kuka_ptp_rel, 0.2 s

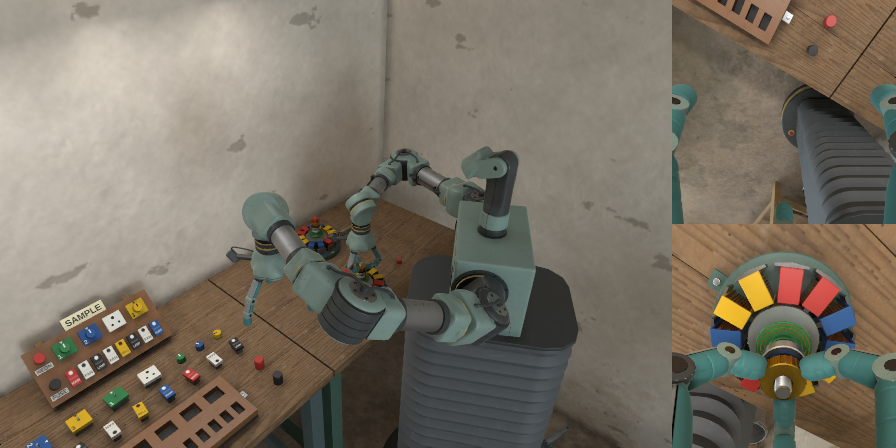R joints 89 53 -95 128 -127 104 -23, 387 -230 111, 0 0 -100, -41 -91 0, 28, tips 0 -23 132, 19 11 132, -19 11 132. L joints 128 42 -106 88 -107 126 -59, 489 262 381, 0 0 -100, 50 -86 0, 142, tips 0 82 147, 71 -41 147, -71 -41 147. Torso joints 374. Base. Camera 144 1078 1159, 20 -81 -55, -97 -23 -2

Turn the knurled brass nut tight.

R: PTP_REL {A1 -3.30, A2 0.11, A3 4.36, A4 0.01, A5 -2.08, A6 3.38, A7 23.28}
R: GRIP(13.7)
